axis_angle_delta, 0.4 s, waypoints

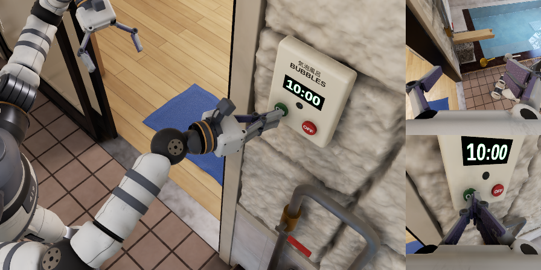R 675 6 1189, 89 42 -18, 43 -90 0, 0. L 322 246 1131, 40 -65 -65, -85 -53 1, 120. Camera 527 -533 1854, 1 60 -80, 100 -2 -1

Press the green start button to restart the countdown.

right position: 0.6 0.7 0.0; rotation: 0.22 -0.36 0.91 0.1
left position: 0.0 0.0 0.0
